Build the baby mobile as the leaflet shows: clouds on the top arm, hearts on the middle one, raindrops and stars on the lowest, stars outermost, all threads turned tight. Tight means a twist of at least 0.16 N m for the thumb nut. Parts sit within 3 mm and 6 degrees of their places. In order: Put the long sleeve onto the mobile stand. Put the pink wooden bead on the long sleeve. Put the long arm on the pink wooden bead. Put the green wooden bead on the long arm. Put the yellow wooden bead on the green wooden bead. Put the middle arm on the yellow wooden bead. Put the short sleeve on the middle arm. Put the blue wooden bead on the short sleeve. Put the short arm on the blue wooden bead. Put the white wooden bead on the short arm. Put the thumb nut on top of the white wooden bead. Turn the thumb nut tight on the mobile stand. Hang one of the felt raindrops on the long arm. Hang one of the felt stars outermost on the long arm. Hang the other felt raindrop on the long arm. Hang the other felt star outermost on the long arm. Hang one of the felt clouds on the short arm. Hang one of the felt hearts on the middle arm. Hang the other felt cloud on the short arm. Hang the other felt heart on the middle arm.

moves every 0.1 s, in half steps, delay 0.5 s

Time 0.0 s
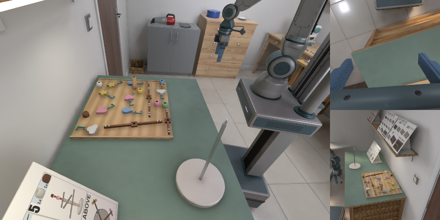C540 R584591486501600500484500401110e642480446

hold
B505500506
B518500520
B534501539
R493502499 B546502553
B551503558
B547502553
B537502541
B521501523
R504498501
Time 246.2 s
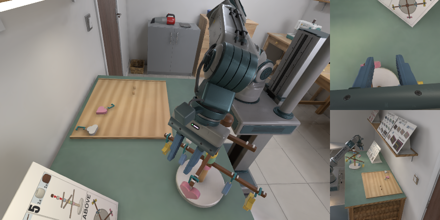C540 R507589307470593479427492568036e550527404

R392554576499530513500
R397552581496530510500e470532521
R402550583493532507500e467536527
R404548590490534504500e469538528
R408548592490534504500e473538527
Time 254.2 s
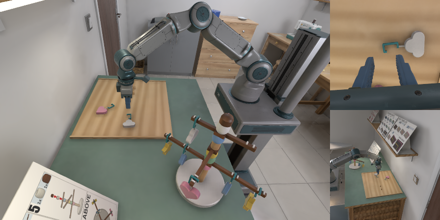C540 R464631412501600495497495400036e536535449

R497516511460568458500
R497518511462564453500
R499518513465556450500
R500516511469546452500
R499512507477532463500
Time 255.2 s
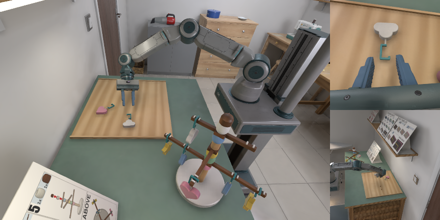C540 R463637418512567427402496480036e533558475

R501510493
R503520483
R504534470
R506540466
R506534472
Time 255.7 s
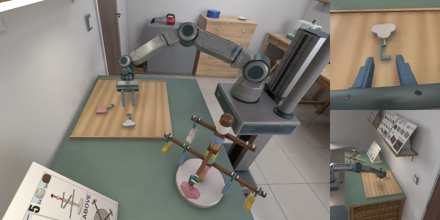C540 R463638418512564425401500484036e533561476

R503522483
R501512493
hold
hold
R500500500500500500464
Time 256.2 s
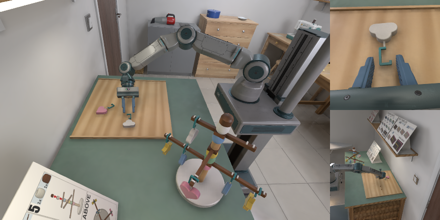C540 R464646411513564425401500484036e531565474

hold
hold
hold
hold
hold
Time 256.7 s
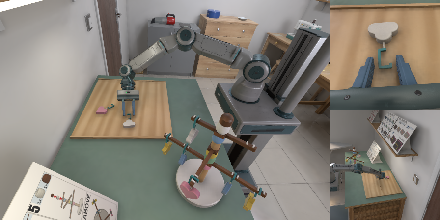C540 R464648410513564425401500484031e530565473

R500482500
R503460497501500501500
R517430492507498504500
R535408482513496507500
R558400470520496511500e550366490
R576406460527494516500e564356476
R586412456533492516500e574356455
R588412455533492516500
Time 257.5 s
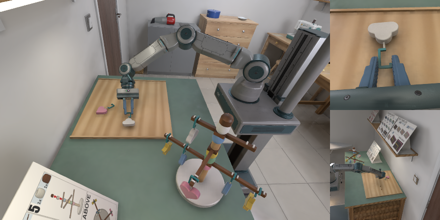C540 R464644410512565425401500484022e531562473

R589414453533492516500
R589414453531492514500
R588414449530490513500
R586416448528490511500
R588418446528490511500
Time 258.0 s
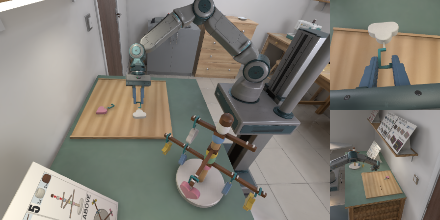C540 R482617400506582443403492478022e550521464

R591418444527490510500
R589420439523490509500
R588422435520490509500
R588428429517488506500
R591434424516488504500
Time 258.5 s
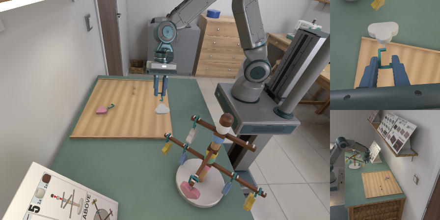C540 R506594387498595468407487467022e577496444

R591448418517486508500
R591462415518484513500
R591480410523482517500
R591494410530480521500
R588510410535478524500
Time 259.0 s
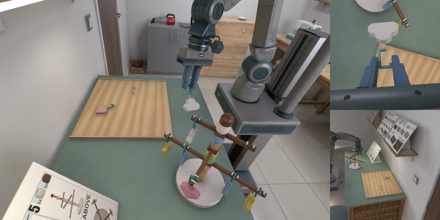C540 R529574369492599486412487455022e597489434

R586518411537478525500
R584528414540480528500e453554374
R581532417541480527500
R567534422538482524500
R545534429534486520500
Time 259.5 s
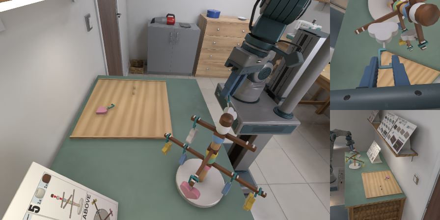C540 R551567348480598504421487441022e596491426

R501532436524490513500
R462528439513494507500e509556429
R451520453e504538456
R465512470
R480504486
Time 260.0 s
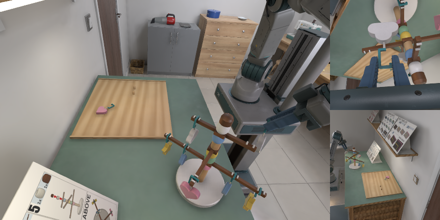C540 R572574325455584531436495423022e588505393

hold
hold
hold
R493500507
R484498513501500501500
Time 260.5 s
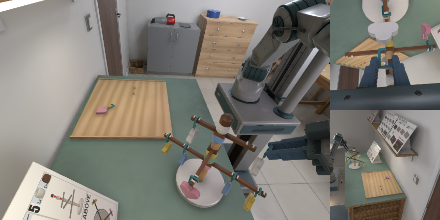C540 R566580311448576539440500420022e589519375

R473498518
R466498523
R470498521
R479500516500498500500
R490500507
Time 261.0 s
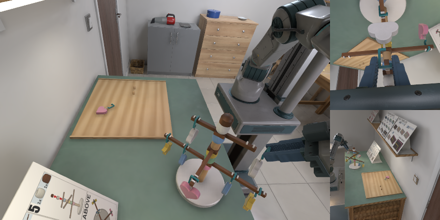C540 R565580312448576539440500420022e588518376

hold
hold
R500504500
R500510500
R499512499
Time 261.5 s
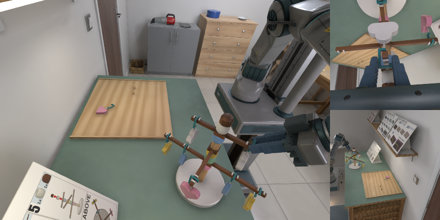C540 R558580316447576539441500419022e586516380

R499510499
R500506500
R500502500500502500514
hold
R500500500500500500500
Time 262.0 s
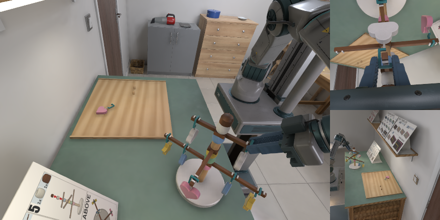C540 R558582316447576539441500419022e586516379

hold
hold
hold
R507486496
R517470492
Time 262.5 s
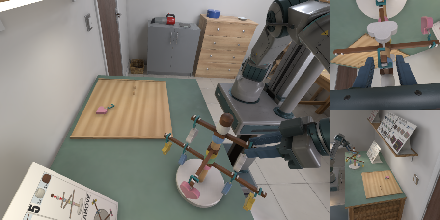C540 R558583316448576539440500420036e585517379

R524452490500498500500
R521444499499496499500
R504446530499490496500
R484454564499484493500e494438582
R465460595497478492500e496424617
R453464612496474493500e514418639
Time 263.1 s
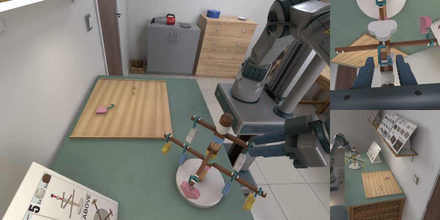C540 R560579315448576539441500420036e588516379

R445472617496470493500
R438482616497468492500
R431496612497468492500
R425508606496468493500
R419520603496468496500
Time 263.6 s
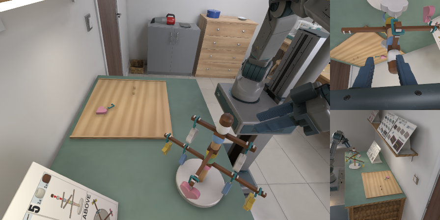C540 R557566329447579529453501412036e590499402

R414528598496466499500
R409538590494466500500
R409544585496468501500
R408552581497470503500
R405560575497470503500
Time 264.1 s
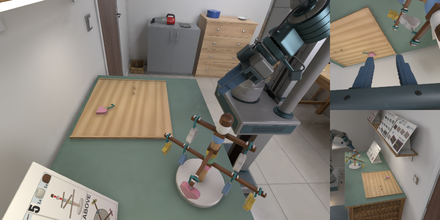C540 R539564359446583510481499402036e609488430

R404564571496470504500
R404568568497470506500
R405570569499472507500
R404570568499472507500
R404570568496472507500
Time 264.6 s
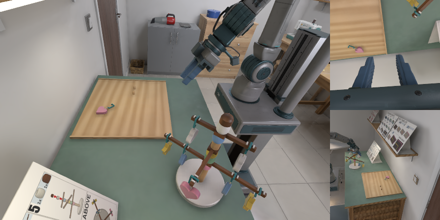C540 R518575381445583492507496400036e612487434

R404570568494472508500
R405570566496472510500
R407570565496472510500
R405570566494474511500
R404570568494474514500e428642637
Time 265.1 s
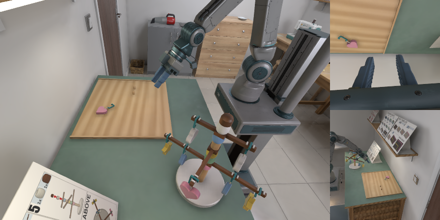C540 R492593400446580476533494406036e589492442

R407570565496474516500e439660626
R409572562496476513500
R421580551497482511500
R436586535496486510500
R462572513497492506500
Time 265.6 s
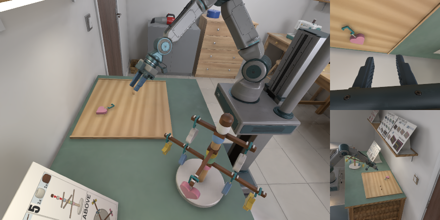C540 R467611418447574459556495417036e561515476

R483552503500496503500
R494524494
hold
hold
hold
